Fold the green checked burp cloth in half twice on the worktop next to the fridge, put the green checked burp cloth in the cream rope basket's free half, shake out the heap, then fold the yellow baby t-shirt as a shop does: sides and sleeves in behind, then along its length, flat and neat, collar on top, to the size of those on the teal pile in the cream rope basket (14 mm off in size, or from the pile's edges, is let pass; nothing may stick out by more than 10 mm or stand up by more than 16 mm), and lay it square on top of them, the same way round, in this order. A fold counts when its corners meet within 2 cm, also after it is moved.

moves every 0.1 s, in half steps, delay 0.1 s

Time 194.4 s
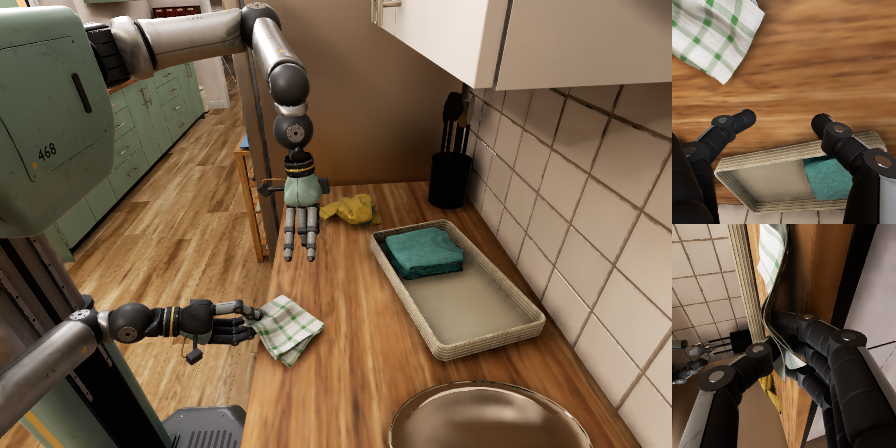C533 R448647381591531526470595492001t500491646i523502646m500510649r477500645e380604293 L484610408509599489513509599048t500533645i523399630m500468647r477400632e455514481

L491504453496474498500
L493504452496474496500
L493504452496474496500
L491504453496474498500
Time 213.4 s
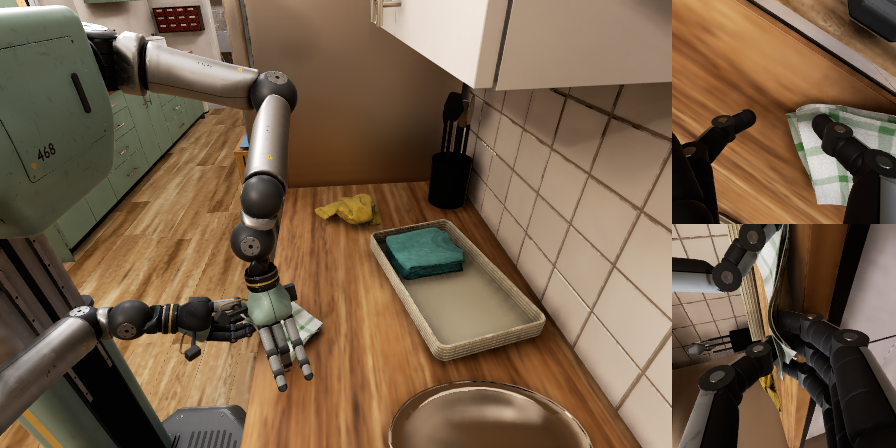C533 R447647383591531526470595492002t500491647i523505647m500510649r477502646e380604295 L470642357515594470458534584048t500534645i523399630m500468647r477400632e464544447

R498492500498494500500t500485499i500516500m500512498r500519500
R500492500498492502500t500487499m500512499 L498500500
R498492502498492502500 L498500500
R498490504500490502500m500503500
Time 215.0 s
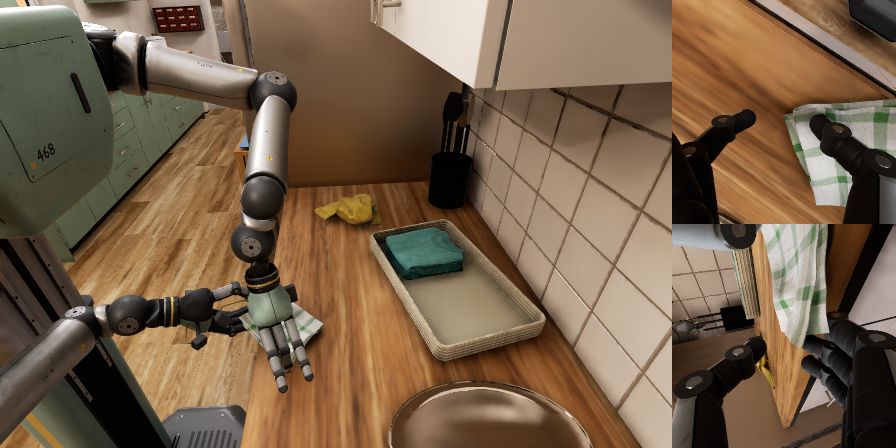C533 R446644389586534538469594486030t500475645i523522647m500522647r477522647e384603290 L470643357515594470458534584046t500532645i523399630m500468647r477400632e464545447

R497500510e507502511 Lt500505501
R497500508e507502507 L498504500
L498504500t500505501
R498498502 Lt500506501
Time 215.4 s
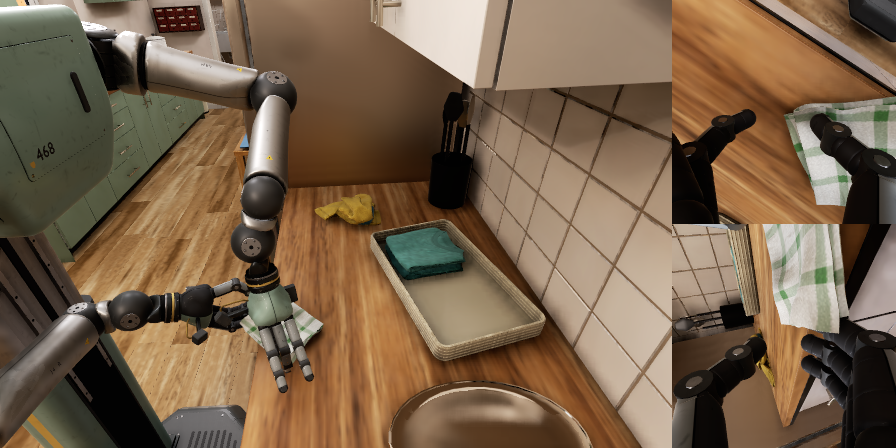C533 R445644391586534538469594486030t500475645i523522647m500522647r477522647e386604293 L470642357515594470458534584047t500532645i523399630m500468647r477400632e464544447

hold
L496502502
hold
L498504502
hold
R498498500500498500500
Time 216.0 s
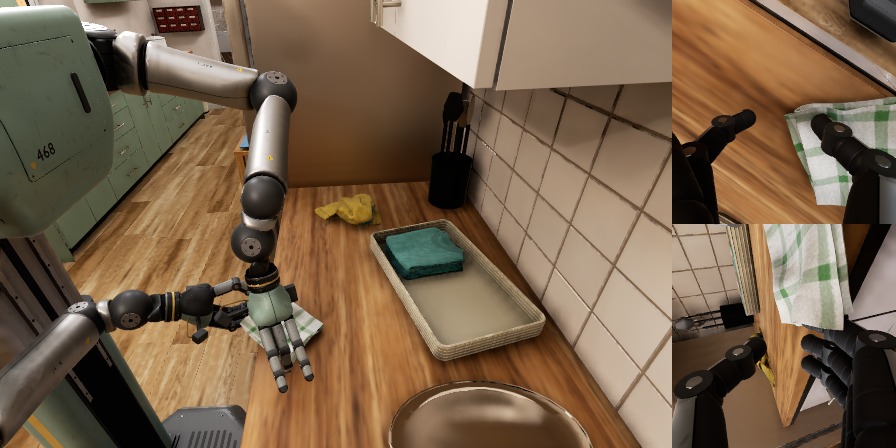C533 R445643392586534538469594486030t500475645i523522647m500522647r477522647e386604293 L470642357515594469458534584047t500533645i523399630m500468647r477400632e464544447

R498498500498496502500
R500496500498494504500e523496487 Lt500506500
R502492500499492506500
R504492498497492506500e530492481
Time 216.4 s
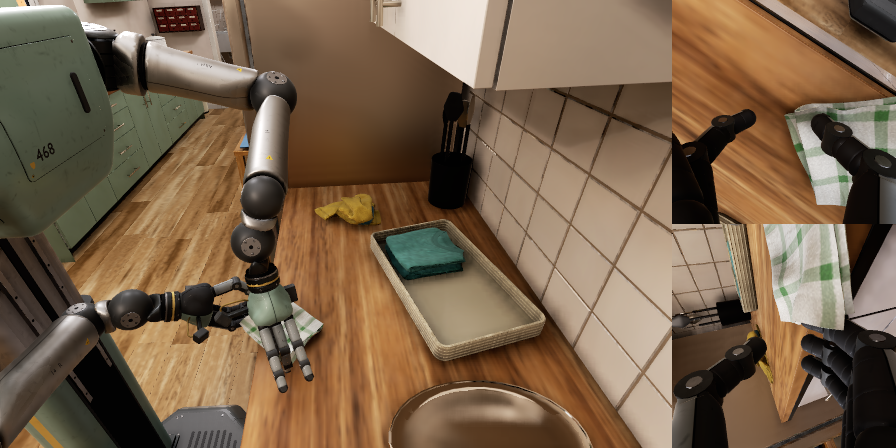C533 R445643392584536541468593484030t500475645i523522647m500522647r477522647e388603292 L470642357515594469458534584047t500533645i523399630m500468647r477400632e464544447

R502496496496494504500e522492483
R501498494 L496502502
R501500490500498500500
R503498490
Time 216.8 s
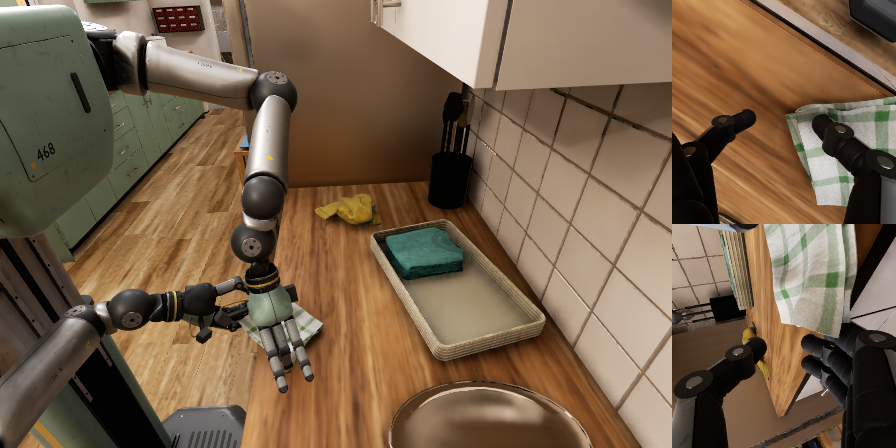C533 R446642390581539543465592481030t500475645i523522647m500522647r477522647e392602288 L470642357515594469458534584048t500534645i523399630m500468647r477400632e464544447

R503498488 L498504502t500505501
R503498488
R501500492
R500500496
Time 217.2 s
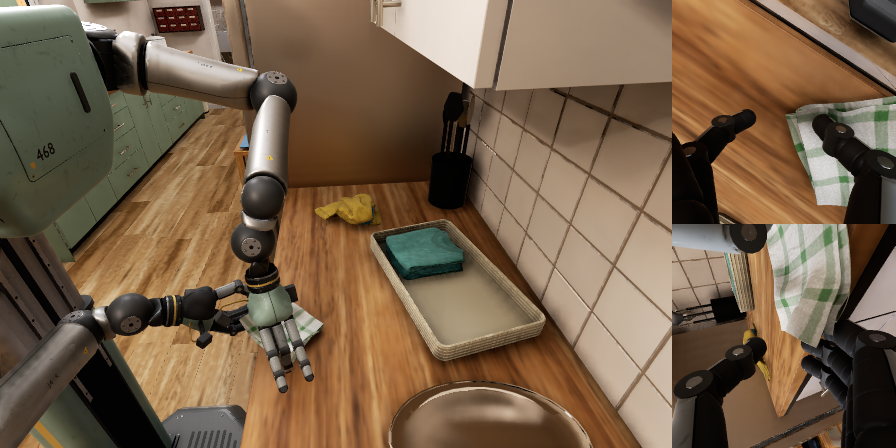C533 R447642388581539544466592481030t500475645i523522647m500522647r477522647e393601285 L470642357515594469458534584048t500534645i523399630m500468647r477400632e464545447

hold
hold
Lt500504502
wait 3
R498500502
L498504502
hold
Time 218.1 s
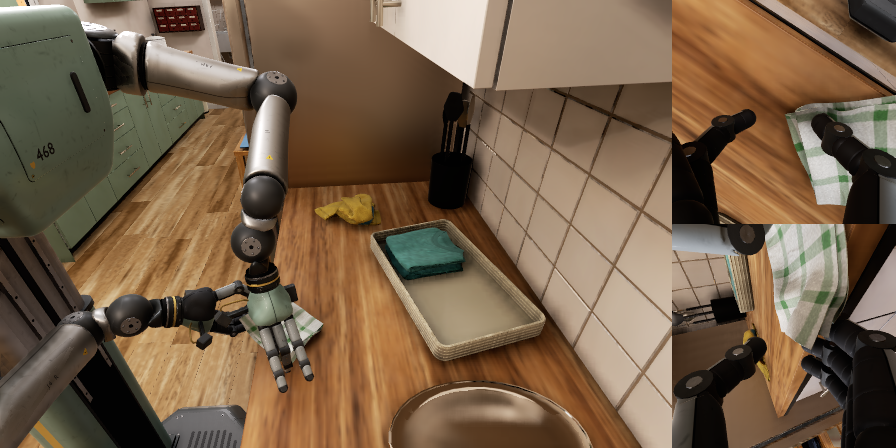C533 R447642387581539544466592481030t500475645i523522647m500522647r477522647e393600284 L470642357515594470458534584048t500534645i523399630m500468647r477400632e464544447

hold
R498496502 L496502502t500504500
R498496504
R497494508 L498504502
R495494511
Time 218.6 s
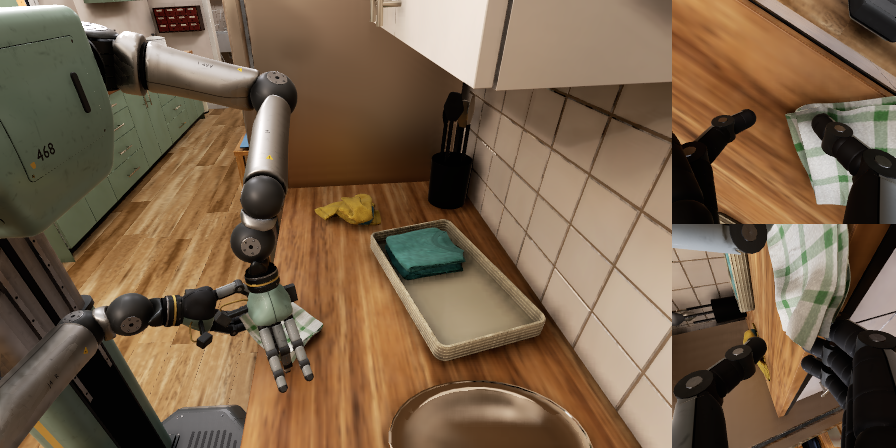C533 R447642388581539544466592481030t500475645i523522647m500522647r477522647e393601285 L470642357515594469458534584048t500534645i523399630m500468647r477400632e464544447

R493492511e507504509
R493492509e515504510
R495492509e519502512
R495494509e522500514
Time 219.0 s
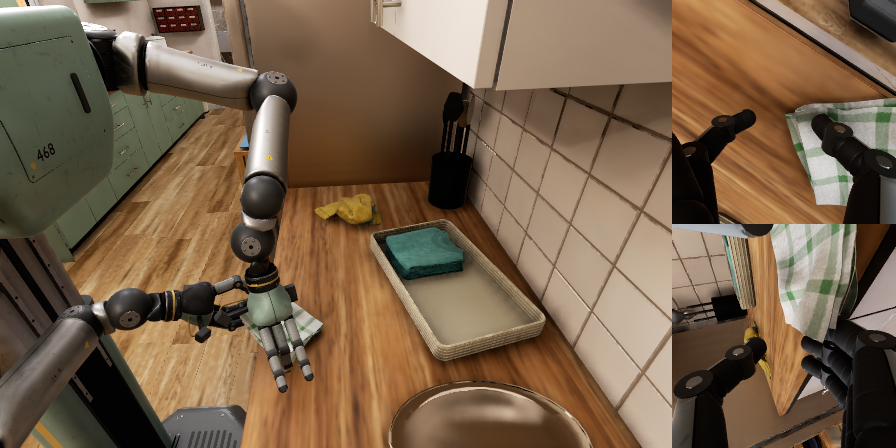C533 R446641390581539543466592481030t500475645i523522647m500522647r477522647e394601287 L470642357515594469458534584048t500533645i523399630m500468647r477400632e464545447

R497494508e519500512 L498504500
Re513502509
R498498502
L498502502
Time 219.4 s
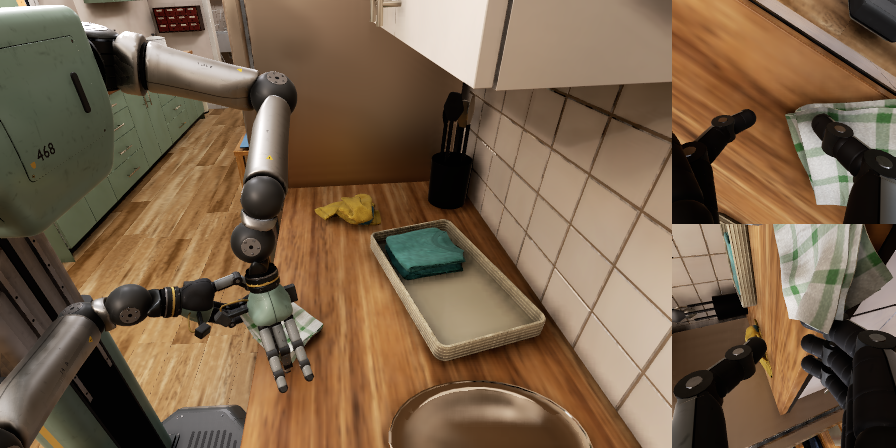C533 R446640391581539543466592481030t500475645i523522647m500522647r477522647e398602289 L470642357515594470458534584048t500534645i523399630m500468647r477400632e464545447

hold
hold
R498500498 L498504500
R499500494
R501500488 L498502502
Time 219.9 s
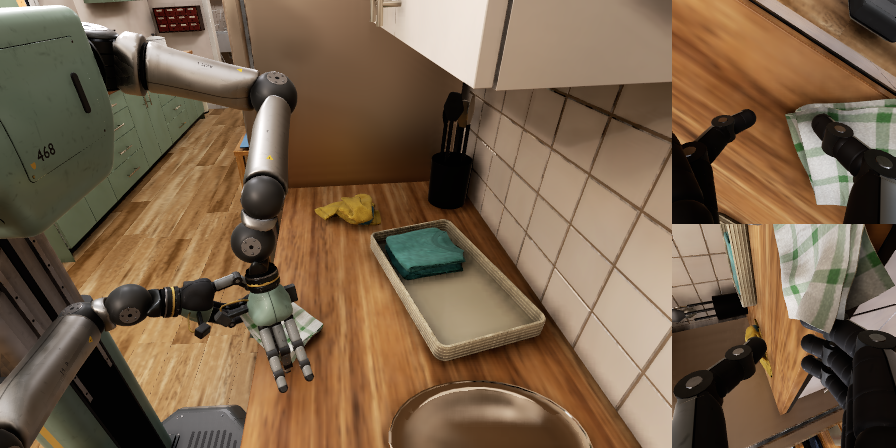C533 R446640391581539544466592481030t500475645i523522647m500522647r477522647e398602289 L470642357515594469458534584048t500534645i523399630m500468647r477400632e464545447

R502502486
R503504488 L498504500
R503504490
R505508489
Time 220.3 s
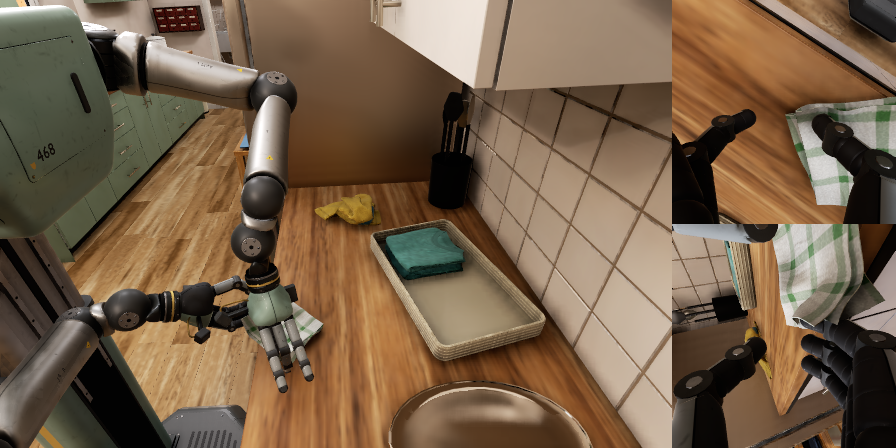C533 R446640389581539544466592481030t500475645i523522647m500522647r477522647e398601286 L470642357515594470458534584048t500534645i523399630m500468647r477400632e464545447

R505510491 Lt500503501
R503508494 L498502502
R502506498
hold
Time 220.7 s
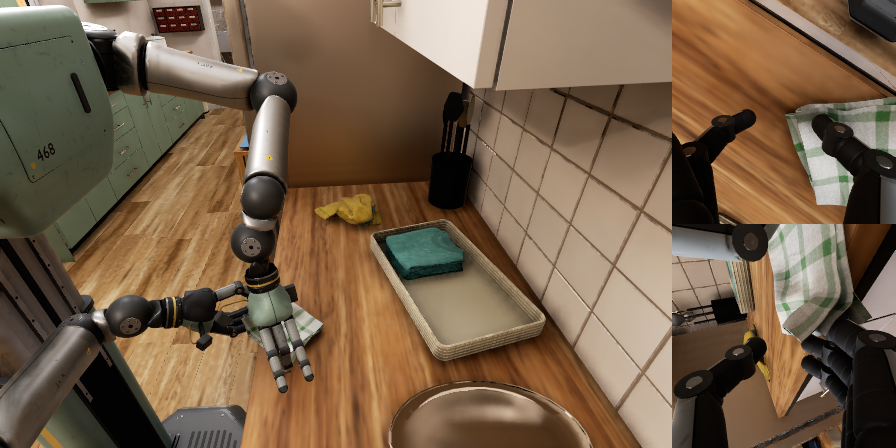C533 R447642386581539543466592482030t500475645i523522647m500522647r477522647e399600285 L470642357515594470458534584048t500534645i523399630m500468647r477400632e464545447

L498504502
hold
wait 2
R500500500 L498502500
R502502500
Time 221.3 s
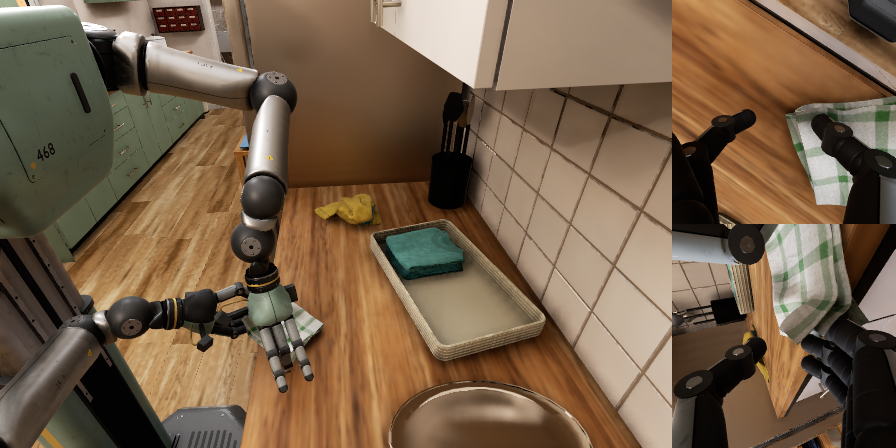C533 R448643386581539543466592481030t500475645i523522647m500522647r477522647e399600285 L470642357515594470458534584048t500533645i523399630m500468647r477400632e464545447

R502502500 Lt500503500
R502502500
R502502502
R502502502
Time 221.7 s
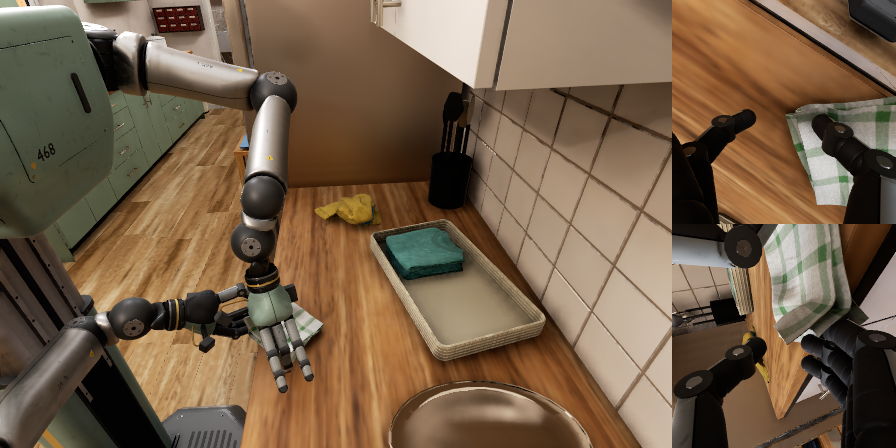C533 R449643386581539543466592481030t500475645i523522647m500522647r477522647e399600285 L470642357515594470458534584048t500534645i523399630m500468647r477400632e464545447

R500502500
R502502500 L498504502
R502502500 Lt500502501
R502504502i500501500
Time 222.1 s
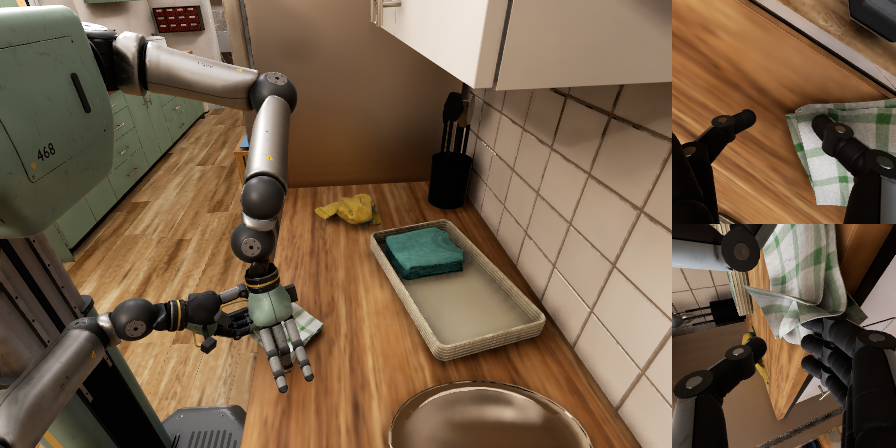C533 R449644386581539543466592482030t500475645i523521647m500522647r477522647e400600285 L470642357515594470458534584048t500533644i523399630m500468647r477400632e464545447

R502504502i500502500
R498498500 L498502500
R498498500i500504501
Ri500504501
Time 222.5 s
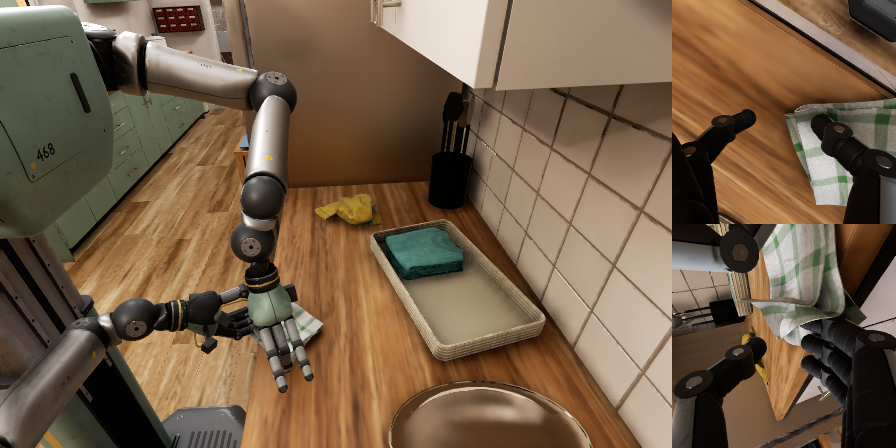C533 R449644386581539543466592481030t500475645i523520646m500522647r477522647e400600285 L470642357515594470458534584047t500533645i523399630m500468647r477400632e464545447

Ri500504501
Ri500505501
hold
hold
Ri500505501
R500502500i500506502
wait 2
Ri500507502
hold
Ri500508502
L500502500
Ri500509502 L500500498
L502500498
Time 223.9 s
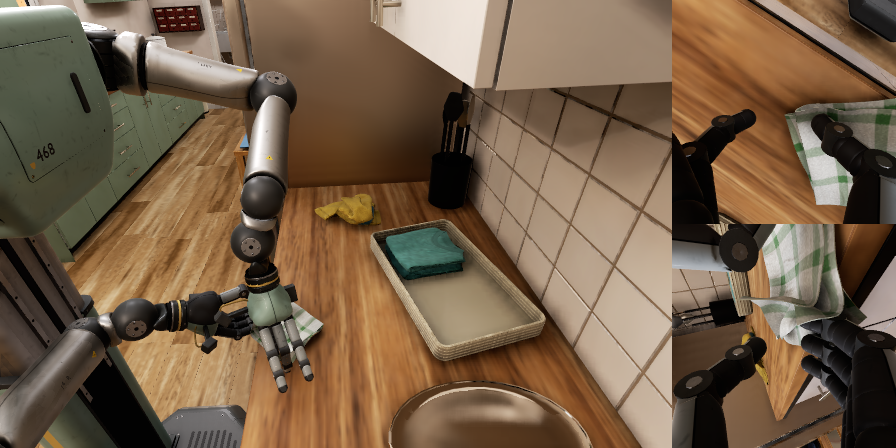C533 R449644386581539543466592481030t500475645i523521646m500522647r477522647e400600285 L470642357515594470458534584048t500533645i523399630m500468647r477400632e464545447

L502502496
Ri500510502 L502500496
L502500496
L502500496
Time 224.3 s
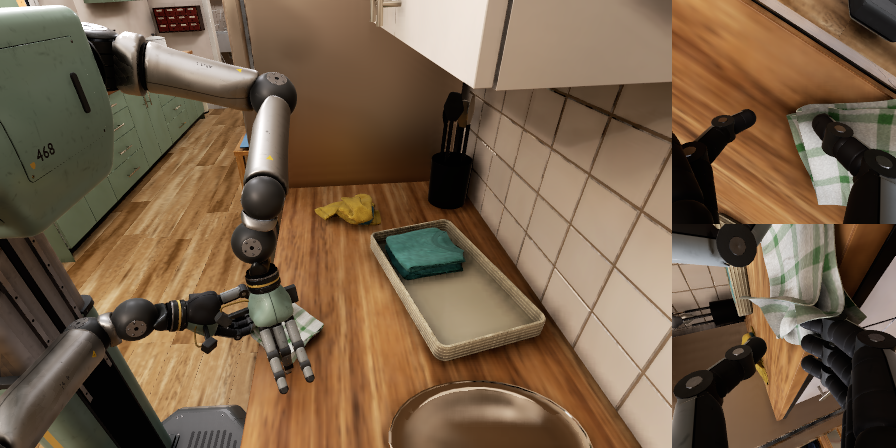C533 R449644386581539543466592481030t500475645i523521646m500522647r477522647e400600285 L471642356515594470458534584049t500534645i523399630m500468647r477400632e464545446

Ri500511502 L502500496
L504500498
L504500498t500499500
Ri500511502 L502500498t500499500
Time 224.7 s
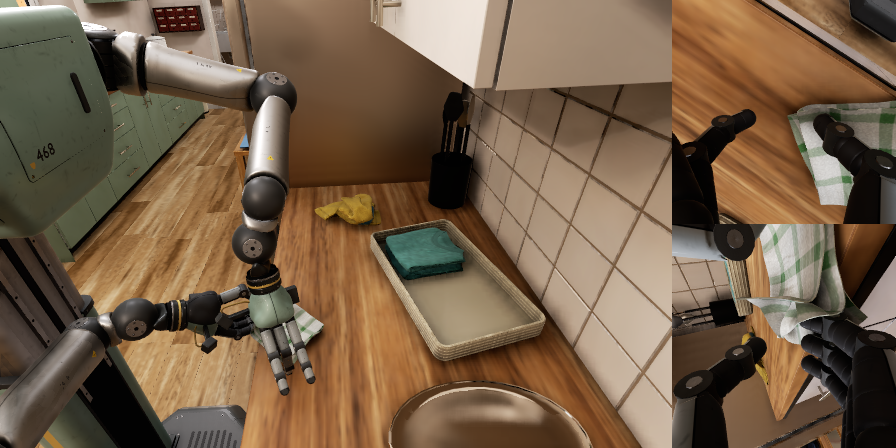C533 R449644386581539543466592481030t500475645i523521646m500522647r477522647e400600285 L471642356515594470458534584050t500535645i523399630m500468647r477400632e464545446

hold
Ri500512502
Lt500498500
hold
Ri500512502
hold
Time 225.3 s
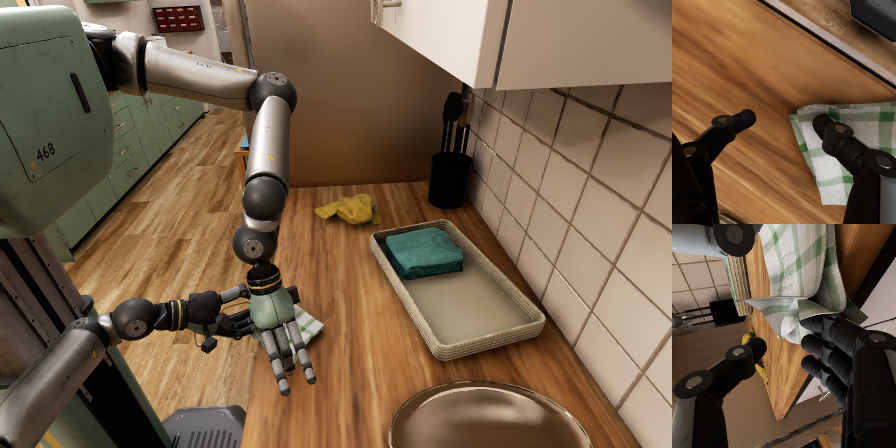C533 R449644386581539543466592481030t500475645i523521646m500522647r477522647e400600285 L472642355515594470458534584049t500534645i523399630m500468647r477400632e464545446

Ri500513502 Lt500498500
Lt500498499
hold
Lt500499499
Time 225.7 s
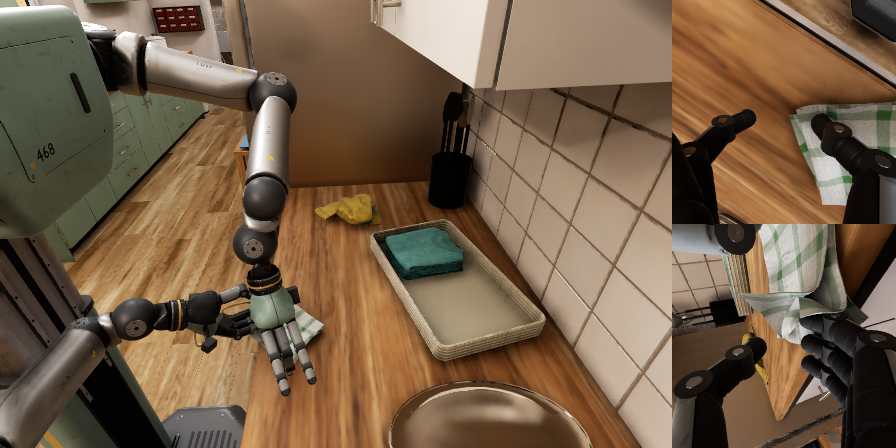C533 R449644386581539543466592481030t500475645i523522646m500522647r477522647e400600285 L472642355515594469458534584047t500532645i523399630m500468647r477400632e464545446

L500500500
Ri500513502 Lt500501500
L500500498
L500502498
L502500498t500501501
Ri500514502 L502500496t500501501
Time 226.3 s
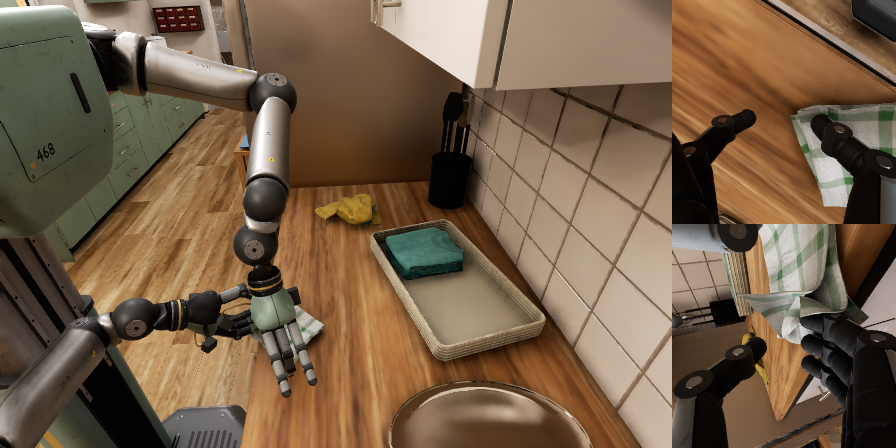C533 R449644386581539543466592481030t500475645i523522646m500522647r477522647e400600285 L472642355515594469458534584047t500533644i523399630m500468647r477400631e464545445

L504500496t500501501
L502500496
L502502496
L502502496
